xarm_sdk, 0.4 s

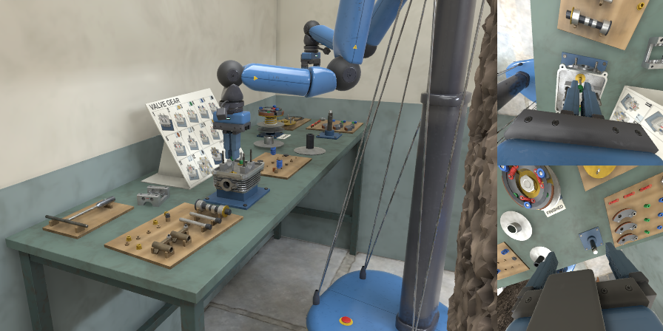R 562 -394 265, 0 0 -100, 0 -100 0, 94. L 320 479 147, 0 0 -100, 98 20 0, 11. Base. Camera -434 1403 484, 57 -76 -30, -80 -60 0
right.set_servo_cartesian([562.3, -393.6, 264.5, -180.0, 0.0, 0.0])
right.set_gripper_position(850)
left.set_servo_cartesian([320.2, 479.4, 147.5, -179.9, 0.1, 101.5])
left.set_gripper_position(96)
base.move(0.0, 0.0, 0.0)

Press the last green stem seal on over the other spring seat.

right.set_servo_cartesian([562.3, -393.4, 264.6, -180.0, 0.0, 0.0])
left.set_servo_cartesian([320.1, 480.2, 133.6, -180.0, 0.1, 101.5])
left.set_gripper_position(0)
base.move(-0.1, 0.1, 0.0)
